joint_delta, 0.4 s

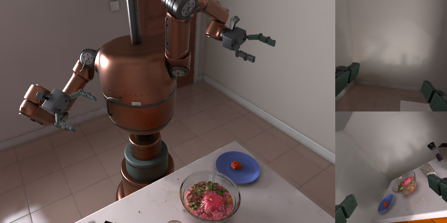R joints 30 30 -1 115 -80 67 -10, 477 -34 335, 18 98 -7, 88 -20 -43, 138. L joints 149 36 46 144 -76 -99 49, 92 606 511, 53 84 -8, 81 -54 -23, 125. Torso joints 430. Camera 1181 533 947, -77 -25 -59, -29 96 -2

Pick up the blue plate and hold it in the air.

L514550572452456527599442
